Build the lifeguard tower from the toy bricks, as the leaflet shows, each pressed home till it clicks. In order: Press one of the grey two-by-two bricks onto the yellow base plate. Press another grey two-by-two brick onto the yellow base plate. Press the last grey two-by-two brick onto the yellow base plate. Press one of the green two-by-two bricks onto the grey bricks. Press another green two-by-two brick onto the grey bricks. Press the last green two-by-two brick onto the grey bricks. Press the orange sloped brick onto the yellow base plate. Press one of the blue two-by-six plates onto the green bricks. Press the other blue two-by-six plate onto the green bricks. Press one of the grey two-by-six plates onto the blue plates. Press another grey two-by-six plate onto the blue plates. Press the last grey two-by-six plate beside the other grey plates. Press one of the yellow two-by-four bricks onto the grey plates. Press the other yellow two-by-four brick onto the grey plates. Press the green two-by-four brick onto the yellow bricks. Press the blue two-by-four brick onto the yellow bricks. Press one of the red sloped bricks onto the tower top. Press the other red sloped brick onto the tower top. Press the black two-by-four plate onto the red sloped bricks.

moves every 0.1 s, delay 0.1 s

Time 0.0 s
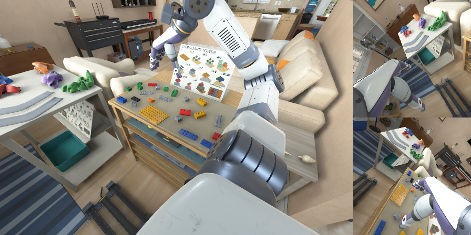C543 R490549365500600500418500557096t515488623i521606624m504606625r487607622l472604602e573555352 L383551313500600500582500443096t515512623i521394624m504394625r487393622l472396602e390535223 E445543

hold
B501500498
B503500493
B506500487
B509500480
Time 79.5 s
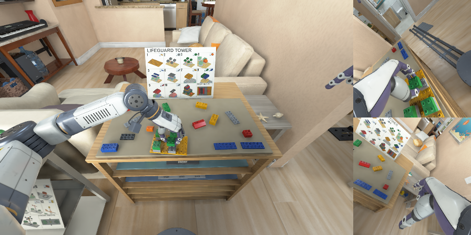C545 R605548316500600500500500600072t515488623i515605624m506544574r490540566l479539560e638567257 L495610327500600500400500506028t515475624i524433626m506432625r490459558l478459552e397578302 E500545

L500508499
L500504500
hold
hold
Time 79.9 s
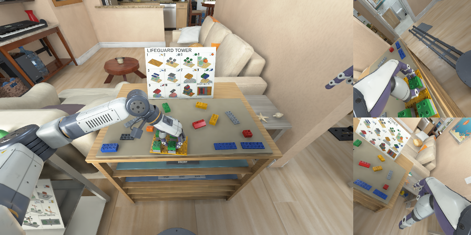C545 R605548316500600500500500600072t515488623i515605624m506544574r490540566l479539560e638567257 L496614327500600499400500506028t515475624i524433626m506432625r490459558l478459552e397580302 E500545

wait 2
L500501500499500500500
L500502500
L500502500
L500502500
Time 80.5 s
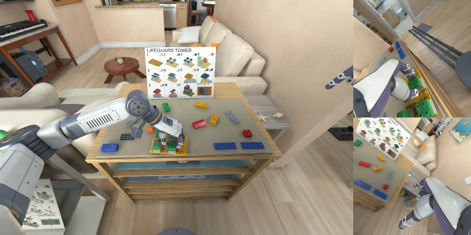C545 R605548316500600500500500600072t515488623i515605624m506544574r490540566l479539560e638567257 L496615327500600498400500506028t515475624i524433626m506432625r490459558l478459552e397580302 E500545

L500503500
hold
hold
L501500501t501489498i500506498m500504499r499499500
L501501502t501479494i499511496m500509497l501500501
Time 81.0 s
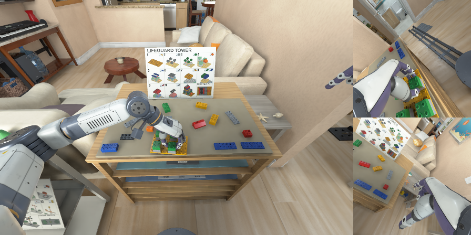C545 R605548316500600500500500600072t515488623i515605624m506544574r490540566l479539560e638567257 L496615327500600498400500506028t515475624i524433626m506432625r490459558l478459552e397581301 E500545

L500504501t503469489i498516495m499514495
L500506500t503467488i498517495m499514494r500499499l500500499
L500509499
L500512500r500499498
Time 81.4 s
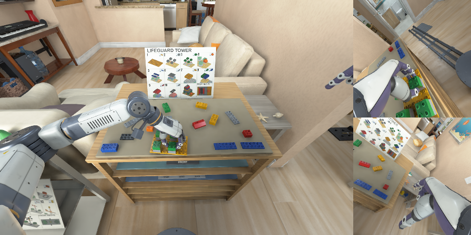C545 R605548316500600500500500600072t515488623i515605624m506544574r490540566l479539560e638567257 L496616327500600498400501506025t515474624i524434625m506433625r490458558l479459553e397581302 E500545

L500511500
L499509500m500513495
L499507500
L500504500
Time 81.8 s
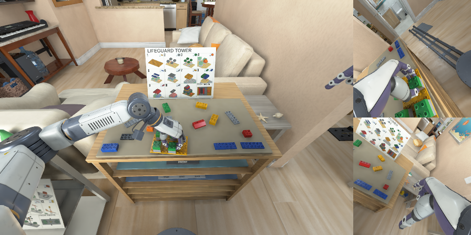C545 R605548316500600500500500600072t515488623i515605624m506544574r490540566l479539560e638567257 L496617327501600499400501506025t515474624i525434625m506433624r490457556l478459551e397582302 E500545

L500502500
L500501500
L500501500
hold
hold
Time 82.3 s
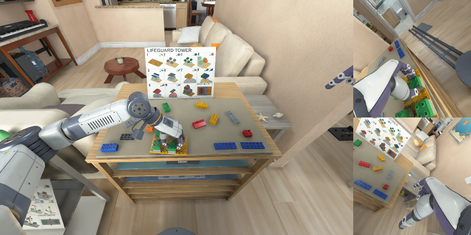C545 R605548316500600500500500600072t515488623i515605624m506544574r490540566l479539560e638567257 L496616327500600498400500506025t515474624i525434625m506433624r490457556l478459551e397581301 E500545

R496500501500499500500t500511501i500483501e501495497 L500500500t502483496i498508498m500507498
R490500503500497500500e502491496 L500499500t500501500i500501500m500501500
R477500507500493500500t500513501i500485501e503483496 Lt500502500i500498500m500498500
R463500512500489500500t500512500i500487500e500482508 L500498500t500504500i501496500m500496500
R449500515500485500500t500513500i500487500e494486526 L499496500t500507500i500491500m500491500r500501502l500500501
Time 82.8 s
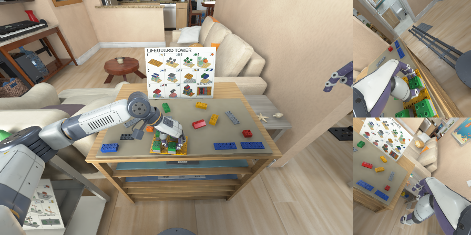C545 R601549317500600500495500600052t515499624i515589625m506544574r490540566l479539560e639563256 L496616327500600498400500506029t515476624i525433626m507432625r490457556l478459551e397581301 E500545

R441500518500482501500t500513500e490489536 L499493500t500507500r500500504l500501504
R437503519500481501500t500512500e486489540 L499484501t500504500i499495500m500496500r500502506l500501503
R437507519500481501500t500503500i500496500r500500499e481496544 L498474500r500501503l501502505
R437515518501480500500t501512499i501485498m500500498r500500497l500500498 L489467500t500499500r500503504l501500503
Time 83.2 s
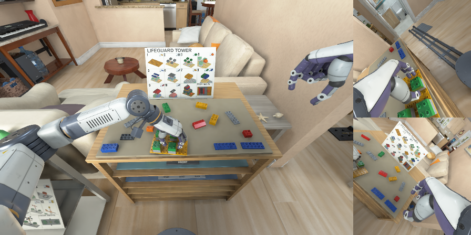C545 R578549324500600499472501596031t515514624i515576625m506544574r490540566l479539560e635558269 L496613327500600498400500506044t515483624i524424626m507424625r490458560l478460554e397580302 E500545

R438523519501481500500t500499500i499500500m501500500r499500500l500499500 L478465500r500502503
R437531519500481501500t501512498i501491498m500500499r500500499l500500499 L461464501500499500500r500501503l500500502
R437538519500481501500t499498500i499508501m500500502r500500501l500500501 L447465501r500500502
R437542518500481501500m500500501r500500501 L437468501500499500500e460481467
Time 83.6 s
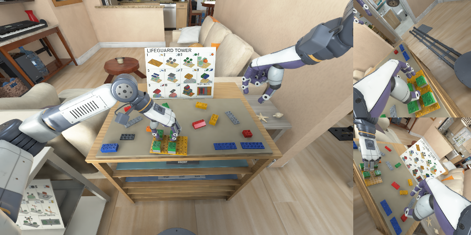C545 R552558332501600500447501585022t515520624i515570625m506544573r490540565l478539559e624562287 L487599327500600498400500506043t515482624i524424626m507424625r490461564l478460557e391573300 E500545

R437544518500481501500t499495501 L434473500500499500500r500499502l501500501e460482462
R438544518501481501500 L434483500500499500500
R438545519501481500500 L435492501500499500500l501500501
R437545520501481500500 L434498501
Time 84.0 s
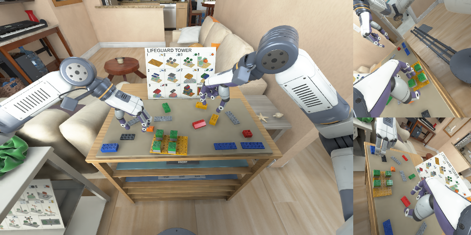C545 R527575339500600499426501567026t515518624i515575625m506544574r490540566l478539560e609572300 L461587327501600499400501504043t515482624i524424626m507424625r490460566l479460559e376566285 E500545

R437546519500481500500 L434500501500498501500
R439545519500481501500 L435502501
R439544519501481501500 L436503501
R438542520501481501500 L442505501500499500500e488489470
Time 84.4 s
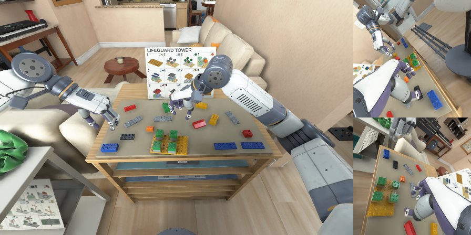C545 R501593347501600499410501544026t515518624i515575625m506544574r490540566l478539560e590581309 L434587327501600500400501502043t515482624i524424626m507424625r490460566l479460559e366563268 E500545

R439537519501482501500 L451506501
R445530517501484501500 L467505500
R454521515501486500500 L483504500
R471512510500491500500 L495502500
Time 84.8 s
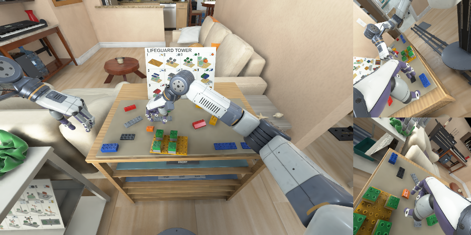C545 R476609354500600500402500520026t515518624i515575625m506544574r490540566l478539560e568586314 L414589328501600500400501501043t515482624i524424626m507424625r490460566l479460559e362560258 E500545

R485506506500495501500 L499500500500499501500
hold
hold
R500500501
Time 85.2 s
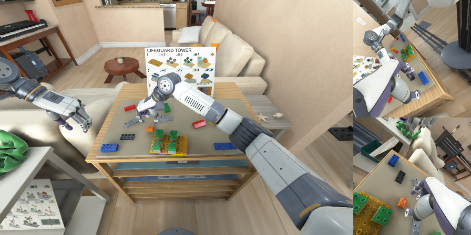C545 R467612357500600499401500510026t515518624i515575625m506544574r490540566l478539560e558585315 L412589327500600500400500500043t515482624i524424626m507424625r490460566l479460559e362560257 E500545

hold
R500500500
R500503500
R500509500
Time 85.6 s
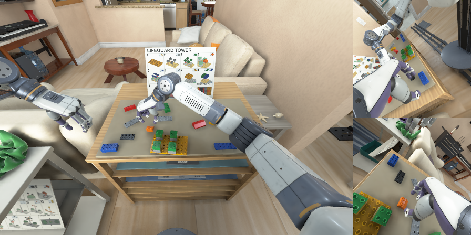C545 R467612357500600500401500511026t515518624i515575625m506544574r490540566l478539560e558585315 L412589327500600500400500500043t515482624i524424626m507424625r490460566l479460559e362560257 E500545

R500514500
R500518500
R500517500501500500500t500506500i500495500
R500515500
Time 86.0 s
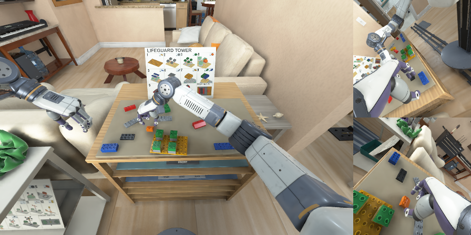C545 R467617357500600500401500511026t515518624i515575625m506544574r490540566l478539560e558587314 L412589328500600500400500500043t515482624i524424626m507424625r490460566l479460559e362560257 E500545

R500511500t500506500i500495500
R500507501t500505500i500495500
Rt500504500i500495500
Rt500501500i500495500
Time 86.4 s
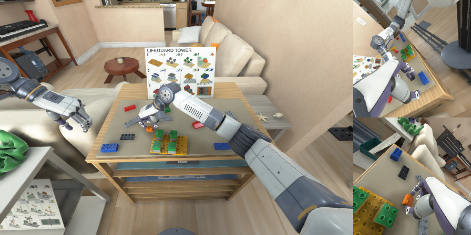C545 R467622357500600500401500511017t515525624i515570625m506544574r490540566l478539560e558590313 L412589328500600500400500500043t515482624i524424626m507424625r490460566l479460559e362560257 E500545

Rt500503499i500497499
Rt501507498i501493498m500500497r500500497l501500498
hold
Rt501508499i501493499m500500497r500500497l501500497
Rm500500497r500500497l501500497
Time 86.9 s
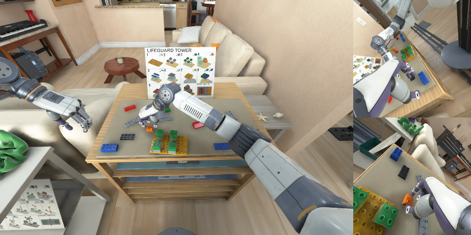C545 R467622357500600501401500511015t515526624i515568625m507544572r490540564l479539558e558590313 L412589328500600500400500500043t515482624i524424626m507424625r490460566l479460559e362560257 E500545

Rm500500497r500500497
Rt500508498m500500497r500500497l500500498
R500500499m500500497r500500497l500500498
R501496499500502500500
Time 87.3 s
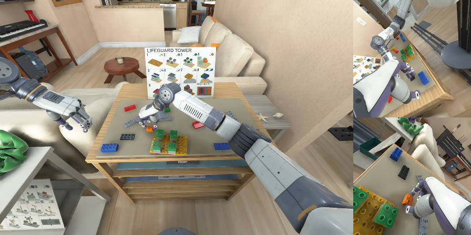C545 R467622357500600501401500511015t515526624i515568626m507544568r490540561l479539555e558590313 L412589328500600500400500500043t515482624i524424626m507424625r490460566l479460559e362560257 E500545

R504489497500505500500i501492498m500500497r500501498l500501498
R511474494500513500500e518491503
R518462489500521500500
R524456485500529500500m500501499r500501499l500501499
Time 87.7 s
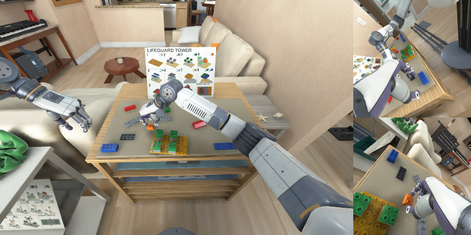C545 R470615355500600501403500523015t515526624i515568625m507544565r490541558l479540553e562589313 L412590327500600500400500500043t515482624i524424626m507424625r490460566l479460559e362560257 E500545

R527459482500533500500
R529470482500535499500
R529485482500535499500
R529495482499535500500
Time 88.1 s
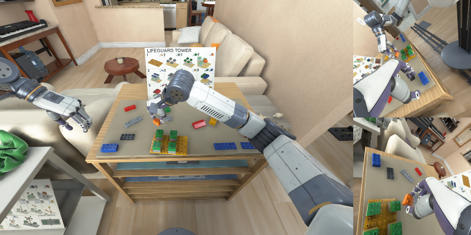C545 R481600348500600501423500564015t515526624i515568625m507545564r490541558l478541552e573584314 L412590328500600500400500500043t515482624i524424626m507424625r490460566l479460559e362560257 E500545

R529499482499535500500
R528500482500535499500
R528501482500535498500e501502499
R528501482499534499500e504490503
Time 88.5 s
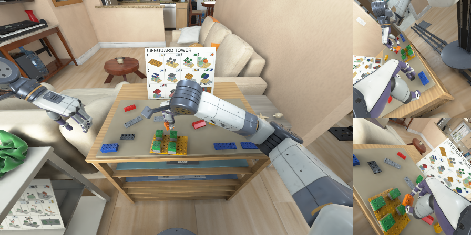C545 R493599341500600501464499593015t515526624i515568625m507545564r490541558l478541552e578586312 L412590328500600500400500500043t515482624i524424626m507424625r490460566l479460559e362560257 E500545

R526502484499532499500e507477507 L500501500
R521505487500526499500e506476507
R515511491499518499500e505485503
R508523495499510499500e507490501
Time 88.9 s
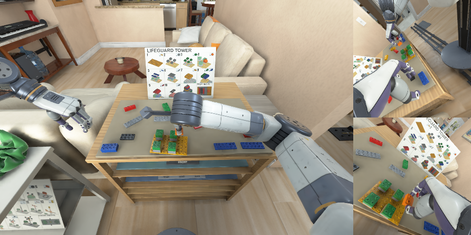C545 R503601335500600501504499600015t515526624i515568625m507545564r490541558l478541552e581580313 L412590328500600500400500500043t515482624i524424626m507424625r490460566l479460559e362560257 E500545

R503532498e509490500
R501536500e508493499
R501532500499500499500e505503497
R501523500e503507497
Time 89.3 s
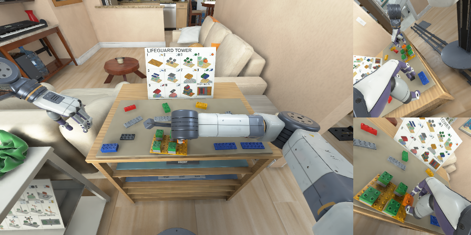C545 R505613334501600501510499600015t515526624i515568625m507545564r490541558l478541552e584577313 L412590328500600500400500500043t515482624i524424626m507424625r490460566l479460559e362560257 E500545

R500513500
hold
hold
R500500500
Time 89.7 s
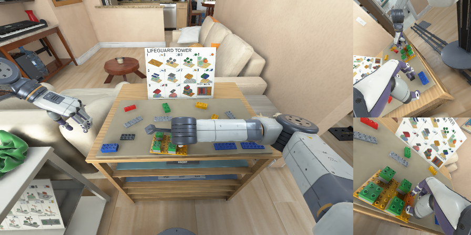C545 R505618334502600500510500600015t515526624i515568625m507545564r490541558l478541552e584579312 L412590328500600500400500500043t515482624i524424626m507424625r490460566l479460559e362560257 E500545

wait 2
R498501500501500501500t501507499r499501500
R497502499
R497502499501501501500
hold
R499502500
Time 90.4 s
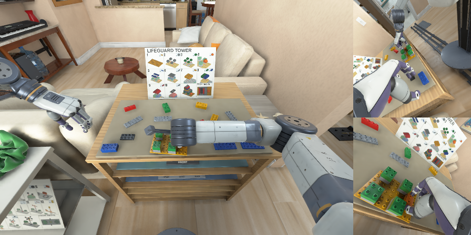C545 R504619333501600501510499599016t515526625i515568625m507545564r490542558l478541552e584579312 L412590328500600500400500500043t515482624i524424626m507424625r490460566l479460559e362560257 E500545

R500502500
R500503500
R500503500
hold
